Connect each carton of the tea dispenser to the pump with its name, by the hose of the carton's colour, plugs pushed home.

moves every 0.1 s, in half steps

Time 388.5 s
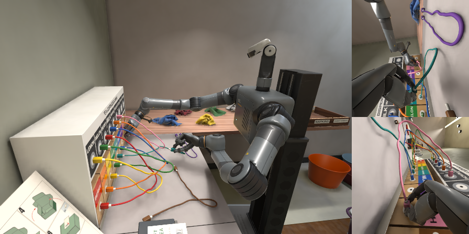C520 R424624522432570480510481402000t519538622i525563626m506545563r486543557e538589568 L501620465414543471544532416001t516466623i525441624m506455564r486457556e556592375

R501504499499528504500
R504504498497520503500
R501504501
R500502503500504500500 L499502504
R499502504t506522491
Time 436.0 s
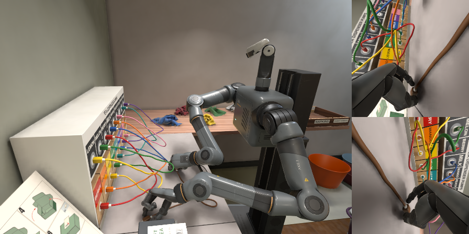C520 R503638451477572566403481488012t516526623i525566625m506543575r487540566e529571511 L479639376444571457573518434012t517474624i525433625m506456574r487460566e610616375

Rt505496501 L500508503t500494500i499506500
Li499506500
Lt501494500i499506500
Lt501494500i499507500
Lt501497499i500505498
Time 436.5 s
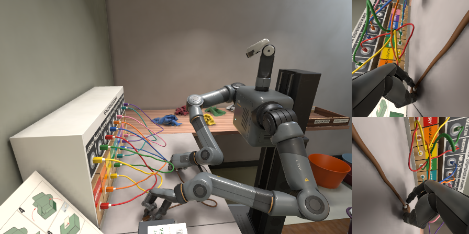C520 R503638451477571566403481488012t517526623i525566625m506543575r487540566e529571511 L479639376443570457573518434003t516468624i525440626m506456574r487460566e610616375

L499506504t501490496i499511495m500500498r500499498
Rt504496502 Lt503483494i499517492m500500497r500500497
Lt503481493i499519492m500500497r500500497
Lm500500497r500500497
Rt502502500i500497500 Lt504483494m500500497r500500497
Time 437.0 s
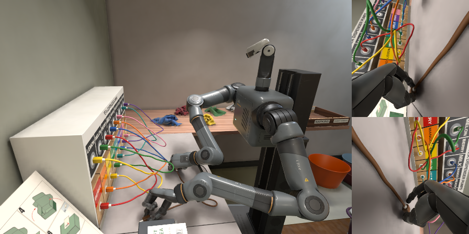C520 R503637451477572566403481488012t517527624i525566625m506543575r487540566e529571511 L479639376443570457573518434001t514466623i525441625m506456571r487460563e610616375

R499508504t501507499i500495500 Lm500500497r500500497
R499506504t500508499 Lm500500497r500500497
Ri500495500
Rt501505500i500495500 Lm500500497r500499497
Rt501503499i500496499
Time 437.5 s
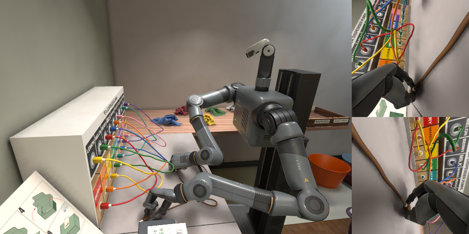C520 R502638451477572566403481488003t516533624i525561625m506543575r487540566e529571511 L479639376443571457573518434000t514466623i525441625m506456567r487460559e610616375

Rt501512497i499488496m500500498r500501498 Lt506483494m500500497
Rt502519494i498481493m500500497r500500497 Lm500499498r500499499
Rm500500497
Rt503519493i498480492m500500497r500500497
Rm500500497r500500497
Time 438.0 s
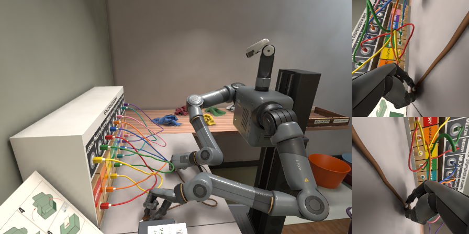C520 R502638451477572566403480488000t514536623i525560625m506544571r487540563e529571511 L479639376443571457573518434001t515466623i525441625m506455564r487458557e610616375

Rm500500497r500500497
R500500503m500500497r500500497 L499502504
R502484507e509484470 L500484506
R503464511500498497500t505515495i498482493m500500497r500501497e503470479 L502462507t506486496i499516494r500499500
R508450521498488487500t505510498i499488496m500500497e492460512 L505438513500504497500t505492498i499511496
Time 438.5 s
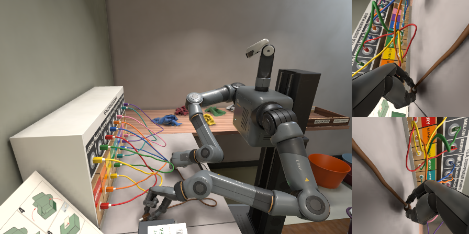C520 R503634452477572566403481487000t513536623i525560625m506544567r487541559e528567512 L479635377444571457573518434001t515466623i525441625m506455564r486458557e610614374

R513446534496476475500t504508498i499490496m500500497e483456542 L509422519503510494500t504493499i499509497
R519442547495466468500t504509497i499489496m500501498r500501499e480450569 L511410529504514493500
R525440559493462463500t504512496i499487495 L513402536505514491500t503491497i499510496
R530440574494460465500t504514496i499486495r500502499 L516400542504514493500
R530442588495460468500t504516495i499484494 L516404548504514493500t502490497i499510497e492444471
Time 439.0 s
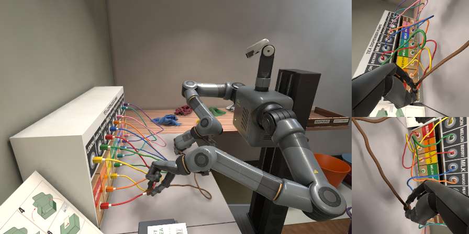C520 R509618464480581556410506458001t514535623i525560625m506545564r486542556e524554540 L482611383444575466566517427003t517468623i525441625m506455564r486457557e607598361

R519446597496462472500t504518494i499482493 L513408556503512494500t502491498i499508498
R504448602495466476500t504519493i498480492 L508412562503510494500i499509497
R490454605495470482500 L503422571503510494500
R478460603494474486500 L496430578501510496500
R475468586495480490500t505518494e551492569 L491446574501508496500
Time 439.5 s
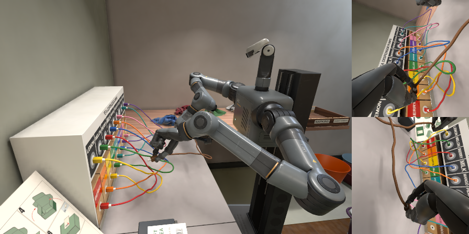C520 R510605489480587545430519432000t513536623i525560625m506545564r486543556e540547580 L484588400444578473560516421003t517468624i525441625m506455564r486457557e595585356

R474476569497484494500e528546543 L491462565501506499500
R474482560497486497500t505515495i498483493e515590528 L488472560501506499500
R464482571497486497500t505514496i499485494e522568526 L484472570501506499500
R454478588496486499500t505516495i498483493 L479468590501508499500
R446474600494486500500t505514496i499485494 L474468607501508499500
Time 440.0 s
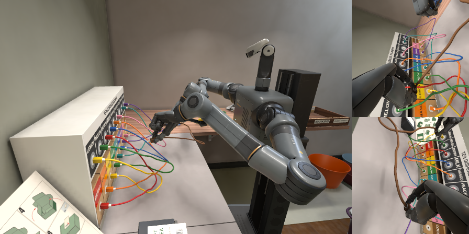C520 R503599505477588541440520423000t513536623i525560625m506545564r486543556e558557597 L482579415444579476557515419003t517468624i525441625m506455564r486457557e580577357

R443476600494484500500t505516495i499483494 L471472613500506500500t501489497i499510496
R438480596496484502500t505518494i498482493 L469480610501506501500t502487496i499512495
R437484594496484504500t505519493i498481492 L468486607501506501500t502486496i499514495
R437488594495484506500 L467490606501506501500t503484495i499516494
R438494593493484507500 L467492606501506501500t503483494i498517493
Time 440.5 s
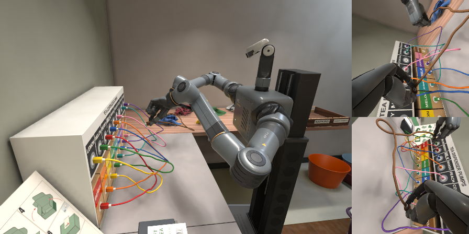C520 R485592532469589532452514413000t513536623i525560625m506545564r486543556e575549604 L473573446443579479552516416002t516467623i525441625m506455564r486457557e553576371

R435502593490484510500t505515495i498483493 L466494605t504482494i499518492
R432510590491484513500t505510498i499488496 L464496603500504503500
R432524584491482516500t504508498i499490497 L461500603500506503500
R432536579491482519500t504509498 L461504603500506503500
R432550573490482523500t503510497i499489496 L458508603499506504500
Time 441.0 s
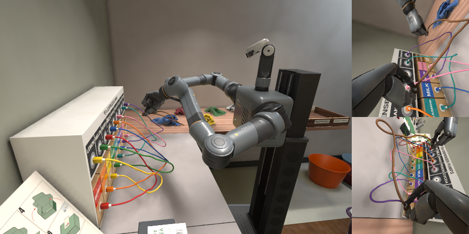C520 R466595553453587518465501406001t514535624i525560626m506545564r486543556e577551605 L464572473441578481548515414001t515466623i525441625m506455564r486457557e535575393

R433560566485482527500i499490496 L455512601500506506500
R441560557486484530500i499489496 L450518595500504506500
R451548547486486533500i499490497 L444526590499504507500
R469532534490490526500e486530495 L433528572499504510500
R487516520t502509498e493502499 L423524551500504508500
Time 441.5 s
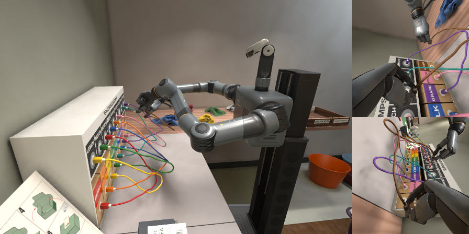C520 R451607565432573500480481404001t514535623i525561626m506545564r486543556e573565605 L450577497436575481544516412001t515466623i525441625m506455564r486457557e527574414

Re496488499 L422518528500504506500
L434510509
L453506500
L474504498
Lt505485496i499515494
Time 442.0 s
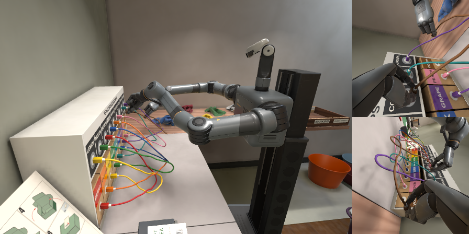C520 R451607565431572500480481404001t514535624i525560626m506545564r486543556e573565605 L436579501434573482542516411001t515466623i525442625m506455564r486457557e526572423

Lt504491497i499510496
Lt504493498i499508497
L497502503t503492498
hold
hold
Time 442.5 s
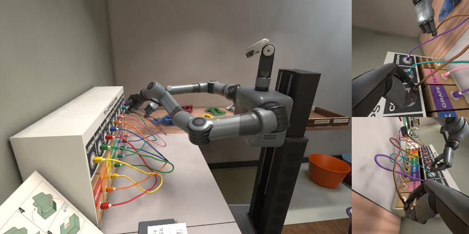C520 R451607565431572500480481404001t514535624i525560626m506545564r486543556e573565605 L436579500434573483542517411003t516467623i525441625m506455564r486457557e526572423

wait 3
L497502503
hold
L497502503
Rt501509497 L497502503
hold
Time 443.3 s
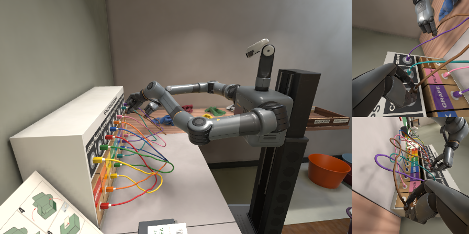C520 R451607565431572500480481404001t514535624i525560626m506545564r486543556e573565605 L435579500434573483542517411003t516467624i525441625m506455564r486457557e526572423

hold
hold
hold
hold
hold
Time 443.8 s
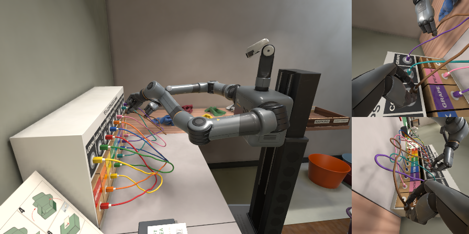C520 R451607565431572500480481404000t513536623i525560626m506545564r486543556e573565605 L435579500434573483542517411003t516467624i525441625m506455564r486457557e526572423

L503502503 B502500500
L510502504 B505500500
L514504502 B508500500
L517506502 B511500500
L520504502 B513500500
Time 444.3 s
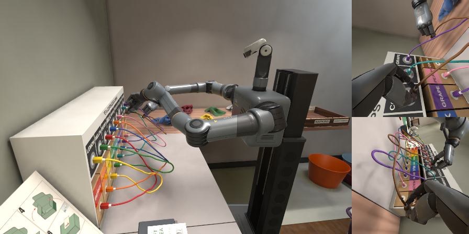C520 R447607565431572500480481404000t513536623i525560626m506545564r486543556e570565605 L436579500434573483542517411003t516467624i525441625m506455564r486457557e523573421

L524502503 B514500500
L527502503 B514500499
L528502505 B514500499
R502504507 L527504506 B513500499
R500504506 L523504505t501491497 B512500500
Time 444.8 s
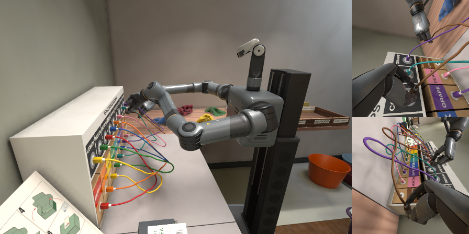C520 R440607565431572500480481404000t513536623i525560626m506545564r486543556e563565605 L436579500434573483542517411003t516467624i525441625m506455564r486457557e517575418

L517502502 B510500500
L510500501 B507500500
L506502503
hold
hold
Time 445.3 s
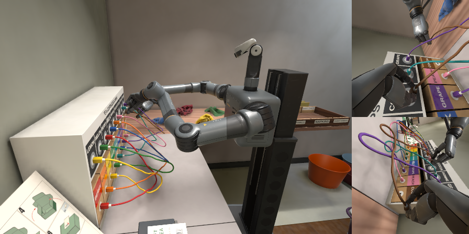C520 R437607565431572500480481404000t513536623i525560626m506545564r486543556e560565605 L436579500434573483542517411002t516467623i525441625m506455564r486457557e514576417

hold
R497504503 L497504500
hold
hold
L499500504
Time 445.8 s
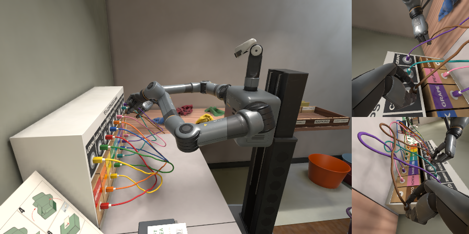C520 R437607565431572500480481404000t513536623i525560626m506545564r486543556e560565605 L436579500434573483542517411002t516467623i525441625m506455564r486457557e514576416

R500504508
L499502504
hold
R502502504 L500502503
hold
R500504506
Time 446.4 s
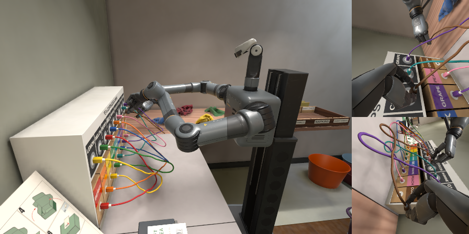C520 R437607565431572500480481404000t513536623i525560626m506545564r486543556e560565605 L436579500434573483542517411002t515467623i525441625m506455564r486457557e514576416

hold
hold
hold
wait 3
R499518486488492492500
R499536466478486485500
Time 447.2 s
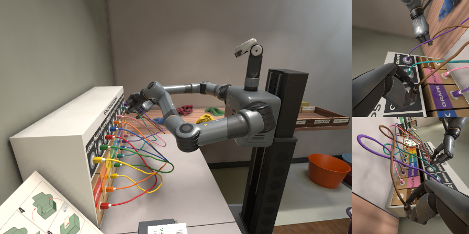C520 R438609562433574493483476404000t513536623i525560626m506545564r486543556e559567604 L436579500434573483542517411002t515467623i525441625m506455564r486457557e514576416

R497556453471488487500
R494564445469494493500
R489556438475502501500t503509498
R481542438488510508500e480516487
R471528454496508507500
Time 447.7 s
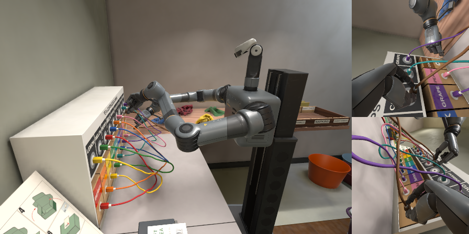C520 R435621547435573478483459411000t513535623i525560626m506545564r486543556e553580599 L436579500434573483542517411002t515467623i525441625m506455564r486457557e514576416

R465518473t504511497i499488496
R473512491t504509497i499490496
R487508499
Ri499491497
R499502504
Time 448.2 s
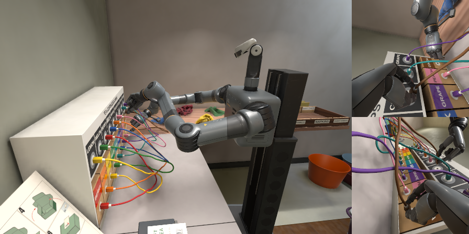C520 R430623543434572479483458411001t513535623i525560625m506545564r486543556e549583596 L436579500434573483542517411002t515467623i525441625m506455564r486457557e514576416

Lt503492498
hold
hold
hold
hold
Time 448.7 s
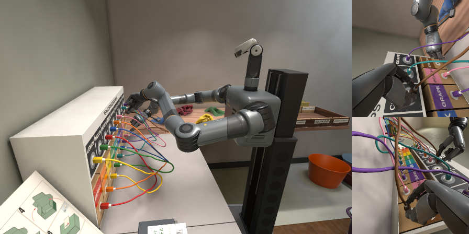C520 R430623543434572479483458411001t513535623i525560625m506545564r486543556e549583596 L436579500434573483542517411002t516467623i525441625m506455564r486457557e514576416

R497504503
hold
hold
R499504504
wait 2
R493506504499502504500 L490500502501508493500
R486508503497506509500 L477498501505520486500
R485508502499506507500 L473496500505520486500i499509497
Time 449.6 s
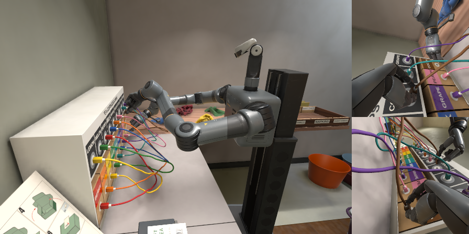C520 R429624543431570480482457412001t513535623i525560625m506545564r486543556e549585596 L434579500437576488537516408002t516467623i525441625m506455564r486457557e514575416

R484506499 L479498499t502491498i499510497
R485504502 L485500502501502499500t502490497i499511496
R485504502 L485502502t501492498i499509497
R486504503 L486502501
R487504502 L487502502t502492498i499509497
